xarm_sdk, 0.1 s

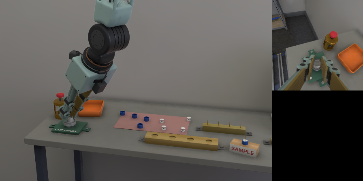R 810 -400 58, 51 -26 -82, -45 -89 0, 23. Camera 331 643 544, 22 -91 -34, -97 -23 0
arm.set_servo_cartesian([809.5, -399.8, 57.8, 179.8, -34.9, -26.9])
arm.set_gripper_position(113)

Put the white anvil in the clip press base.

arm.set_servo_cartesian([809.5, -399.6, 56.8, 179.8, -35.0, -27.0])
arm.set_gripper_position(187)
